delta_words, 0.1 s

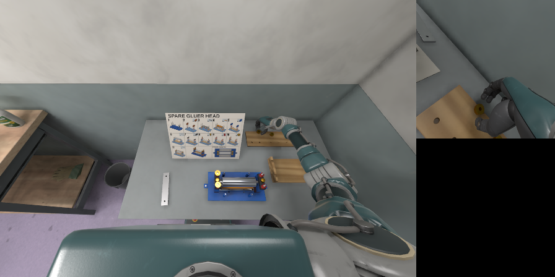R 330 739 495, 0 100 0, -26 0 97, 38, tips 15 20 125, 24 73 125, 6 74 125, -10 40 66, -22 39 59. Base. Head 0 60. Camera 795, 0 86 50, 100 0 0

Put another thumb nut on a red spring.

R right 2 down 18 away 8 close 7t501504499i500498500m500498499r500500500l500500500 B500500500
